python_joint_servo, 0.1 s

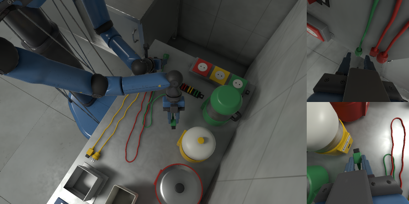R joints -34 35 64 -34 -99 88, 603 -10 101, 29 -48 -83, -86 -52 0, 25. L joints -23 -7 110 -45 -110 -61, 388 249 66, 10 69 -72, -92 -21 -32, 42. Torso joints 711. Base. Camera 701 -285 1174, -20 27 -94, 86 51 -4
right.servo_j([-0.599, 0.603, 1.113, -0.598, -1.723, 1.533])
right.gripper.move(0.025)
left.servo_j([-0.395, -0.123, 1.923, -0.793, -1.913, -1.064])
left.gripper.move(0.042)
torso.move(0.711)
base.move(0.000, 0.000, 0.000)

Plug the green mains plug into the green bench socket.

right.servo_j([-0.520, 0.536, 1.185, -0.598, -1.691, 1.475])
right.gripper.move(0.010)
left.servo_j([-0.389, -0.103, 1.872, -0.796, -1.917, -1.040])
